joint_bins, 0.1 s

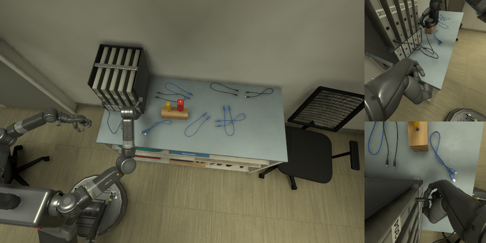R joints 74 41 -31 66 56 -97 132, 671 -383 141, 60 56 -57, -20 -58 -79, 0, tips 16 44 104, 22 54 106, 7 45 62, -10 43 56, -22 42 51. L joints 88 18 -77 82 97 -57 23, 501 -99 112, -43 -33 -84, -68 73 6, 12, tips 17 -28 106, 17 -66 108, 6 -44 74, -10 -40 66, -21 -39 60. Torso joints 195. Base. Camera 152 -770 1354, 35 3 -93, 10 -99 1

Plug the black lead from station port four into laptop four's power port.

127 129 129 131 129 127 129 0 128 128 128 128 128 128 128 128 128 128 128 128 128 128 128 128 128 128 129 128 128 128 31 128 128 128 128 128 128 128 128 128 128 128 128 128 128 128 128 128 128 128
